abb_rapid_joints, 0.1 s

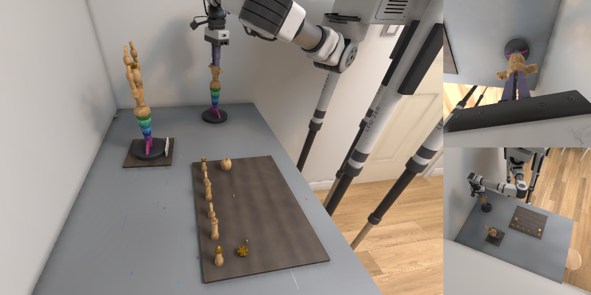R joints -35 109 80 116 68 90 -108, 613 -189 254, 0 0 -100, 42 -91 0, 6. Torso joints 677. Base. Camera 679 697 495, -9 -79 -60, -100 9 3
MoveAbsJ [-34.9,109.3,79.8,116.1,68.3,90.1,-107.9], vmax, fine, tool0;
g_MoveTo 5.9;
Set_torso [676.8];
Set_base [0.0,0.0,0.0];

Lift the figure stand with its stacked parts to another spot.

g_MoveTo 23.9;
Set_base [0.0,0.1,0.0];
